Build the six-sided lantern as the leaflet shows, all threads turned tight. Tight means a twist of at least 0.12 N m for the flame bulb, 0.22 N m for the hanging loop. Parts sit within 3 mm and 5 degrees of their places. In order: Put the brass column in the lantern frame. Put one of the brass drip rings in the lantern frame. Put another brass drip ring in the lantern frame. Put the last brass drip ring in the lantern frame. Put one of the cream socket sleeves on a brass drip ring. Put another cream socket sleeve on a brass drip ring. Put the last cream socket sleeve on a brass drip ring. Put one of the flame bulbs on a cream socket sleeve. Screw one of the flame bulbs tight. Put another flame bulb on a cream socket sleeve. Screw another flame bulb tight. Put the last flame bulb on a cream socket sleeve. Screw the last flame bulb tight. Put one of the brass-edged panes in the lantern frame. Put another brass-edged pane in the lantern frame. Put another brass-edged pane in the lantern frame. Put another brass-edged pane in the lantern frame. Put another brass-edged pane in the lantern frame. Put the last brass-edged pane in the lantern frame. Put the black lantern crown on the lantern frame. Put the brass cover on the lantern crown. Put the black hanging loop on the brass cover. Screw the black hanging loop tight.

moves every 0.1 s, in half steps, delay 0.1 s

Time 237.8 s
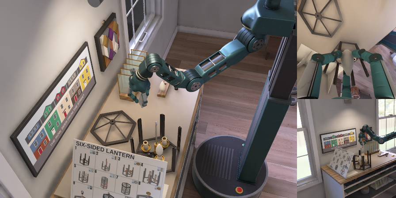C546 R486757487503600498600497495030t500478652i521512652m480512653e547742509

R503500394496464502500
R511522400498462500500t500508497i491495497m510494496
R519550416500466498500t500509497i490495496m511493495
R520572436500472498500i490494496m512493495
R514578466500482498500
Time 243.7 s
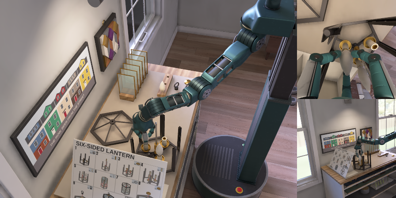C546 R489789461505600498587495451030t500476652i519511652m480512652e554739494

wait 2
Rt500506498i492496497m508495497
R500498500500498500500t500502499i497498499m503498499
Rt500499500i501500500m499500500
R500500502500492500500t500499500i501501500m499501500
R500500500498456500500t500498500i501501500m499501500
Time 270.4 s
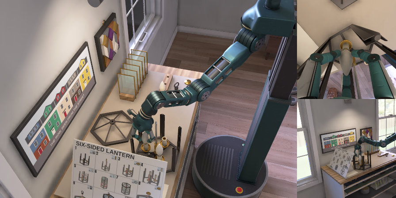C546 R489790462506600498598495521032t500474653i520511654m479512653e556750500

R500500500506600500500t500512496i489493494m513492494
R500500500506598500500
R500500500504564500500
hold
hold
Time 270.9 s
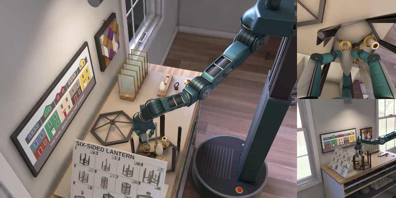C546 R490790461505600498587495451030t500476652i519511652m480512652e554739494

hold
Rt500505499i494497498m506496498
Rt500499500i499500500m501500500
Ri501500500m499500500
R500500502500492500500t500498500i501501500m499501500
R500500500498456500500
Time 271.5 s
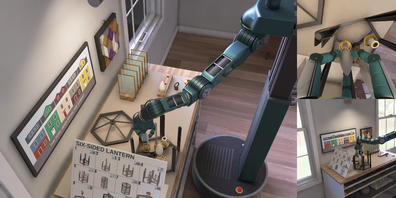C546 R490790461505600498588495454033t500474653i520512653m478513653e555739494

R500500500496416500500
R500500502494396502500
R498500502494400502500
R498500500496438502500
R498500500498476502500
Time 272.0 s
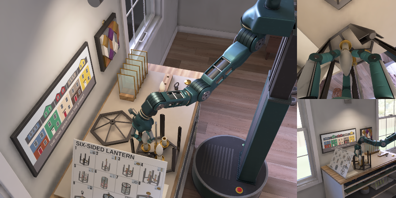C546 R489790462505600498596496528034t500473653i521512653m478513653e556751502

Rt500501500
hold
Rt500504499i499499499m503498499
R502500502500502500500t500506500m505497500
R502500500500504498500t500504500
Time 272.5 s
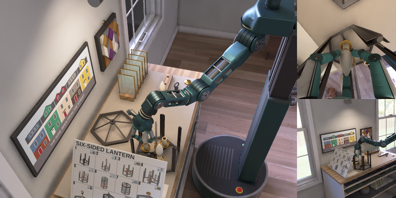C546 R489790461504600498596496529032t500475653i521512653m478512653e557751502

Rt500503498i495497498m504498498
R502500502502510500500t500507496i491495496m508496495
R502502502504544500500t500510495i487493494m511494493
R500500500504582498500i489494495m511494495
R500500500506602498500i490494496
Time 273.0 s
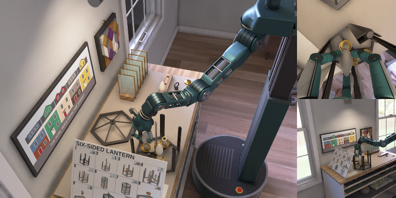C546 R490790461506600498599494487030t500476652i519511652m480512652e556748499

R500498500506598500500
R500498502504562502500
hold
R500498502500504500500t500508497i492495496m509495496
Rt500506498i493496497m507496497
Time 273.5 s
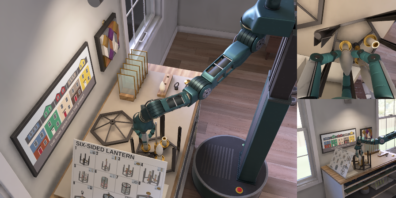C546 R490790461505600498587495451030t500476652i519511652m480512652e555739494

Rt500508498i492495497m508495497
Rt500506498i494496497m507496497
Rt500502499i498499499m502499499
R500500502500498500500t500499500i501500500m499500500
Rt500499500
R500500502500492500500t500498500i501501500m499501500
R500500500498456500500
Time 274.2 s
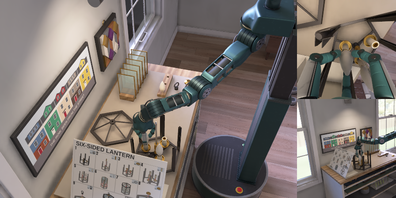C546 R490790461505600498589495454034t500474653i520512653m478513652e555740494

R500500500496418500500
R500500500494398502500t500500499
R500500502494400502500t500501500i502501500
R498500502496436502500
hold
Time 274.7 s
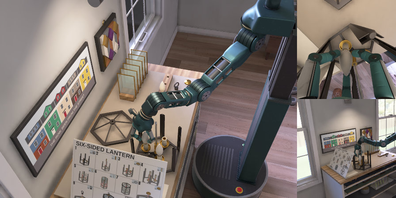C546 R489790462505600498596496528035t500474653i522513652m477513652e556751502

hold
R502500500500500500500
hold
Rt500499500
Rt500503500i497499500m502499500
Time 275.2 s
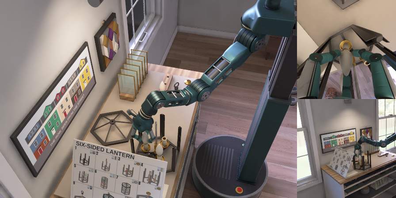C546 R489790462505600498596496529036t500474653i523513653m477513652e557751502

R500500500500502500500t500506500i496497500m504498500
hold
R502500500500504498500t500500499i495497500m499500500
R502500500502510498500t500504498i497498498m503498498
R502502500504544498500t500508497i493496497m507496497
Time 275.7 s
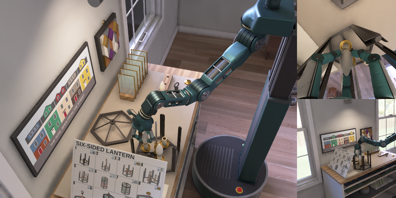C546 R489790462505600499597495525032t500475653i519511653m478513653e556751501

R502502500504580500500t500510497i493496496m509495496
R500500500506600500500
R500500500506600500500t500510496i491495496m510494496
R500500500504564500500i490494495m511493496
Rt500511496
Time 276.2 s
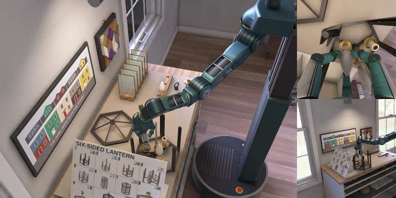C546 R489790461505600498587495452030t500477653i519511652m479512652e554739494

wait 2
Rt500505498i495497498m506496498
Rt500499500i499500500m501500500
Ri501500500m499500500
R500500500500492500500t500499500i501501500m498501500
R500500500498456500500t500499500i501501500
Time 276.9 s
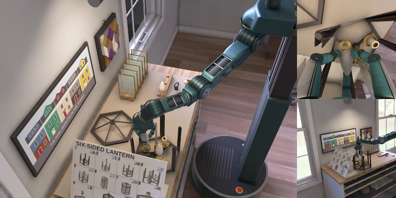C546 R490790461505600498588495452032t500475653i520512653m478513652e555739494

R500500500496416500500
R500500502494398502500
R500500502494402502500m501499500
R500500502496438502500
R498500500498476502500
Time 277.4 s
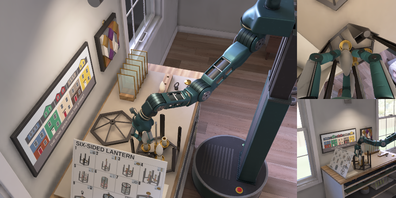C546 R490790462505600499597495525035t500474653i521512653m478513652e556751502

R500500500
hold
hold
R500500500500502498500t500505499i497498500m502499500
R500500500500504498500t500507499i495497500m504498500
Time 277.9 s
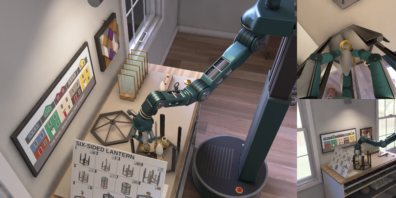C546 R489790461505600498596496529034t500474653i521512653m478513652e556751502

R500500500500504500500t500502499
R502500500502510500500t500503498i496498498m504498498
R502502500504544500500t500507497i492495495m508495496
R500502500504580498500t500511495i488493493m511493494
R500500500504600498500t500511496i489494494
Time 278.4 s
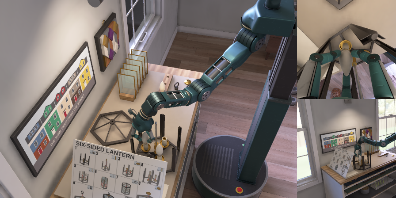C546 R490790461505600499600495506030t500475653i519511653m480512652e556748499

R500498500506600500500
R500498502506564502500
hold
hold
R500498502500500500500
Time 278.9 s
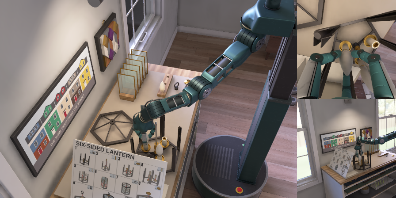C546 R490790461505600499587495451030t500476652i519511652m480512652e555739493

hold
Rt500507498i492495497m508495497
Rt500502499i497498499m503498499
R500498502500498500500t500499500i501500500m499500500
Rt500499500i501501500m499501500
R500500502500492500500t500498500i502501500m499501500
R500500500498456500500
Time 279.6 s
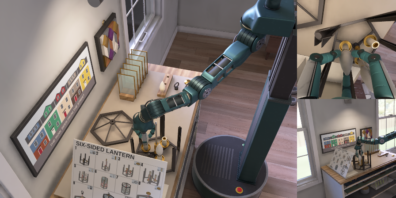C546 R490790461505600499588495453033t500474653i520512653m478513652e555739494

R500502500496418500500t500499500
R500500502494398500500
R500498502494400500500
R498500502496436502500i501501500
R498500500
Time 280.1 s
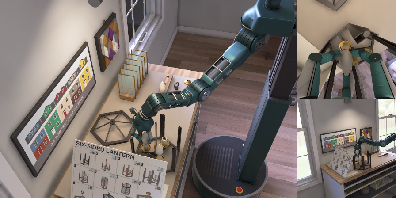C546 R489790462505600499597495525035t500473653i521512653m478513652e556751502

hold
R502500500500500500500
hold
hold
R500500500t500504500i497498500m502499500
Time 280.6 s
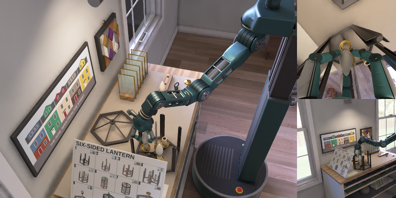C546 R489790462505600499596496529036t500473653i522513653m477513652e557751502

R500500500500502500500t500506500i495497500m504498500
R500500500500504500500
R500500500500510498500t500500499i495497499m499500500
R502502500502544498500t500505498i496497498m504498498
R502502500504582498500t500508497i492495496m508495497
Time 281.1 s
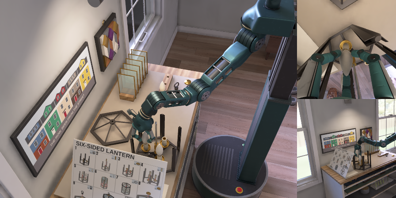C546 R489790462505600498598495521032t500475653i519511653m478513653e556750500

R500500498506600500500t500511496i490494495m512493495
R500500498506598500500t500511496i489494495m512493495
R500500500504564500500
hold
hold
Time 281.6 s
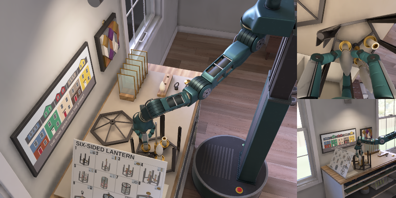C546 R490790461505600498587494451029t500476653i518511653m479512652e554739494

hold
hold
hold
R498500500
hold
hold
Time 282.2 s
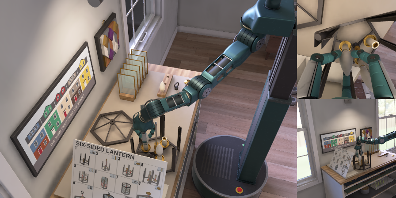C546 R490790461505600498587495452029t500477653i519511653m479512652e554738494

Rt500508497i492495496m508495496
Rt500503499i497498499m503498499
R498500500500498500500t500499500i501500500m499500500
R498500498500490500500t500498500i501501500m499501500
R498500498498456500500t500498500i501501500m498501500
R500500500496418502500
R500502502494398502500m499500500
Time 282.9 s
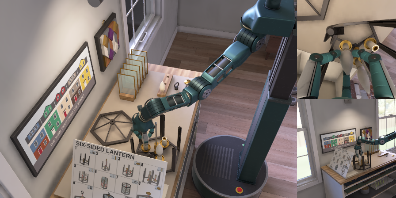C546 R489790461505600498598494482035t500474653i521512653m477513652e556745497

R500500502494400502500i499500499m501499500
R498500502496438502500
hold
R500500500500496500500
hold
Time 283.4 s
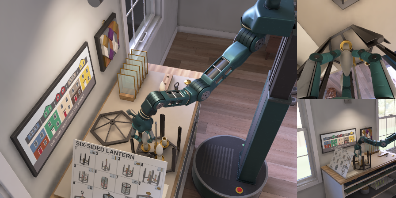C546 R489790461505600498595496529034t500474653i521512653m478513652e556751502

hold
hold
hold
R500500500500502500500t500506499i495497500
R500500500500504500500
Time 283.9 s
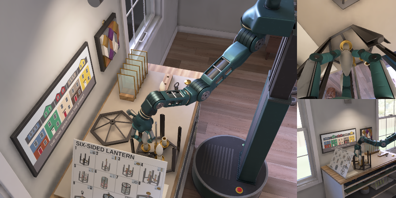C546 R489790461505600498596496529032t500476653i520512653m478513652e556751502

Rt500506500i499500500
R502500500500510498500t500503499i496498498m505497499
R502502500502544498500t500506497i491495495m509495496
R502502500506580498500t500508496i489494494m511494495
R502500500506600498500t500509496i488494494m511494495
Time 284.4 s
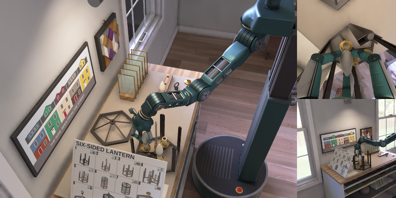C546 R489790461506600498600494497030t500477653i519511652m479512652e556748499

R500500500506598500500i489494495
R500500500504564502500
R500498500
Rt500507497i490495496m509495497
Rt500506498i492496497m507496498
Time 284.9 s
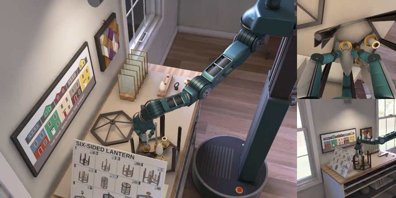C546 R489790461504600498587495452030t500477652i520511653m479512652e554739494

Rt500504498i494497497m505497498
Rt500502499i498499499m502499499
R500500500t500499500i500500499m500500499
R500500500500498498500t500499500i501500500m499501500
R500500500500492498500t500498500i501501500m498501500
R500500500498456500500
R500500500496418502500
R500500502494398502500m501500500
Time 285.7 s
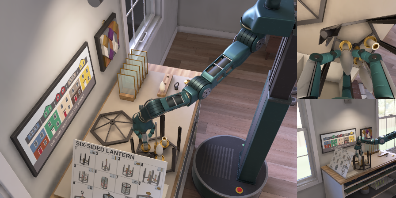C546 R489790461505600499598494482035t500474653i522512653m477513652e556745497

R500500502494400502500m502499500
R498500502496436502500
Ri501501500
hold
hold
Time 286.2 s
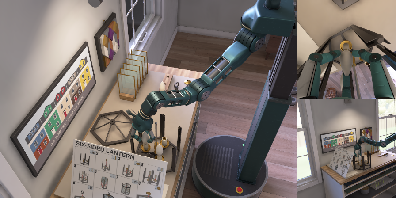C546 R489790461505600498596496529035t500474653i522513653m478513652e556751502

Rt500503500i497498500m502499500
R502500502500502500500t500505500i495497500m504498501
R500500500500504500500t500505500m504498500
R500502500502510500500t500501499i498499499m501499499
R502502500504544498500t500504498i494497497m505497497
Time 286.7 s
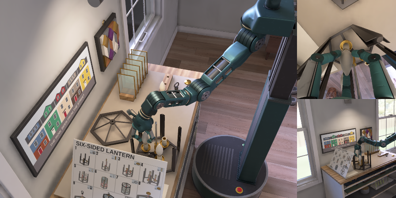C546 R489790461505600498596496527031t500476653i521512653m479512653e556751501

R502502500504582498500t500508496i490494495m509495495
R500502500506600498500t500510496i489494495m511493495
R500500500506598500500
R500498500504564502500
Ri489494495
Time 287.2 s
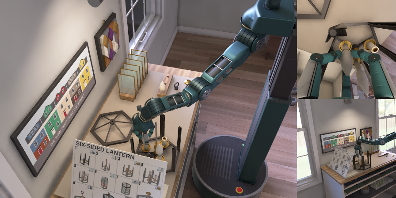C546 R489790461505600498589495455030t500477652i519511652m480512652e554739494

hold
hold
Rt500504499i494497498m505497498
Rt500499500i500500501m501500500
R500500500500498500500i501500500m499500500
R500500500500492500500t500498500i501501500m499501500
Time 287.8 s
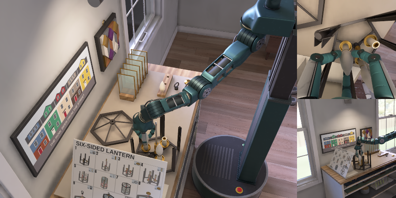C546 R489790461505600498587495452032t500476653i520512653m479512652e554739493

R500502500498456500500m499501500
R500502500496418500500
R500500502494398500500i500500499
R500498502494400502500m501500500
R498500502496436502500
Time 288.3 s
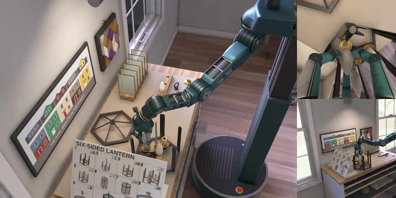C546 R489790461505600498599495510035t500474653i521512653m478513652e556750501

hold
hold
R500500500500500500500
hold
hold
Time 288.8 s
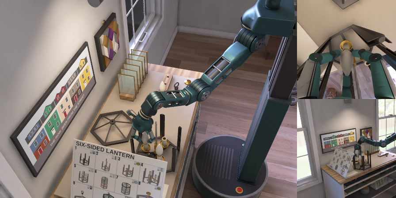C546 R489790461505600499596496529034t500474653i522512652m478513652e556751502

R500500500500502500500t500503500i498499500m500500501
Rt500505500i496498500m500500501
R502500500500504500500t500505500m500500501
R502500500500510500500t500502499i498499499m503498499
R502502500502544498500t500505497i494497497m507496496
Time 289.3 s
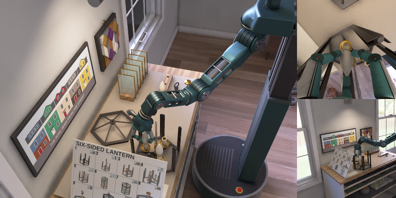C546 R489790461505600498596496527032t500476653i520512653m477513653e556751501

R502502500504580498500t500508496i490494495m511493495
R502500500506600498500t500509496i490494495m511494495
R500498500506600498500
R500498500506564500500
hold
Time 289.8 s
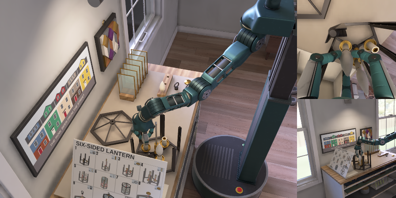C546 R489790461506600498589494455030t500477652i520511652m479512652e554738494

Rt500507497i492495496m508495497
R500498502500500500500t500506498i494496497m506496498
Ri494496497
Ri493495497
Ri493495497
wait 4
Rt500503499i497497499m503498499
R502498500500498500500t500501500i499500500m501500500
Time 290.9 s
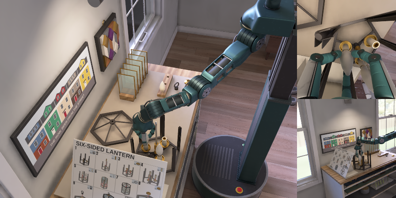C546 R489790461505600499587495451031t500477652i520511652m479512652e554738493

Rt500499500i501500500m499500500
R500500500500492500500t500498500i501501500m499501500
R500500500498456500500m499501500
R502500502494418500500
R502500502494398502500
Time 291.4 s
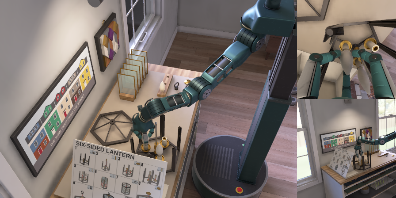C546 R490790461506600498598494481035t500474653i521512652m477513653e556746497

R500500502494400502500
R498500500496438502500
R498500500498478502500
R500500500500496500500i501501500
hold
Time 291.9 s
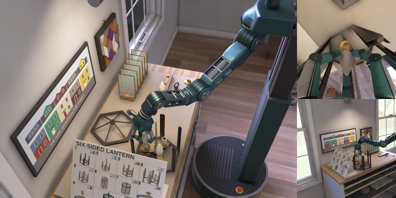C546 R489790461505600498596496529035t500474653i521512652m477513653e556751502

Rt500499500
Rt500503500i497499500m503498500
Rt500505500i496497500m505497500
hold
Rt500500499i495497500m500500499
Rt500507497i493496496m508495496
